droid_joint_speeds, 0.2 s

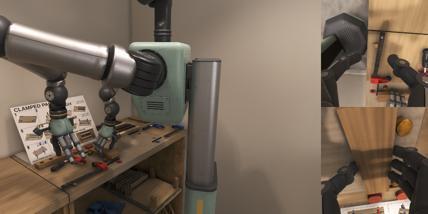R joints 84 41 -115 127 -68 -33 109, 393 -178 896, 20 -1 -98, 42 90 8, 50, tips 0 -34 145, 23 33 147, 0 34 147, -23 29 146. L joints 111 34 -118 127 -67 4 -24, 407 149 1023, 0 0 -100, 91 -41 0, 40, tips 0 30 145, 23 -101 131, 0 -28 146, -23 -101 131. Torso joints 832. Base. Camera -119 852 1413, 20 -95 -24, -98 -21 1

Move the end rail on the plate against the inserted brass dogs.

[-0.01, -0.11, -0.15, 0.00, 0.04, -0.31, 0.11, 0.73, 0.000, 0.000, 0.000, 0.000, 0.000, 0.000, 0.000, 0.000, 0.000, 0.000, 0.000, 0.000, 0.00, 0.00, 0.00, 0.00, 0.00, 0.00, -0.01, 0.68, 0.000, 0.000, 0.000, 0.000, 0.000, 0.000, 0.000, 0.000, 0.000, 0.000, 0.000, 0.000, -0.001, 0.000, 0.000, 0.00]
